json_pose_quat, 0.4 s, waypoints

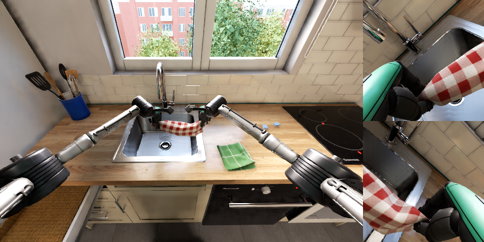R 645 -106 264, 8 0 -100, 99 8 8, 1, tips 16 34 125, 22 50 126, 4 49 126, -12 47 121, -27 56 108. L 640 122 260, 7 -1 -100, -99 10 -7, 2, tips 15 -35 125, 19 -52 126, 5 -51 127, -13 -47 121, -27 -49 109. Base. Head 0 39. Camera 88 1 733, 77 0 -63, 0 -100 0
{"right": {"position": [0.645, -0.106, 0.264], "rotation": [0.028, 0.679, 0.733, 0.028], "gripper": 0.001, "thumb": [0.016, 0.034, 0.125], "index": [0.022, 0.050, 0.126], "middle": [0.004, 0.049, 0.126], "ring": [-0.012, 0.047, 0.121], "little": [-0.027, 0.056, 0.108]}, "left": {"position": [0.640, 0.122, 0.260], "rotation": [0.022, -0.670, 0.742, -0.024], "gripper": 0.002, "thumb": [0.015, -0.035, 0.125], "index": [0.019, -0.052, 0.126], "middle": [0.005, -0.051, 0.127], "ring": [-0.013, -0.047, 0.121], "little": [-0.027, -0.049, 0.109]}, "base": [0.000, 0.000, 0.000], "head": [0.001, 0.680]}

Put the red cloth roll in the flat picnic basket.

{"right": {"position": [0.645, -0.107, 0.264], "gripper": 0.000, "thumb": [0.017, 0.059, 0.115], "index": [0.019, 0.036, 0.119], "middle": [0.005, 0.040, 0.121]}, "left": {"position": [0.640, 0.121, 0.261], "gripper": 0.000, "thumb": [0.018, -0.062, 0.114], "index": [0.019, -0.035, 0.120], "middle": [0.005, -0.041, 0.122]}, "base": [-0.003, 0.019, 0.000], "head": [0.003, 0.681]}
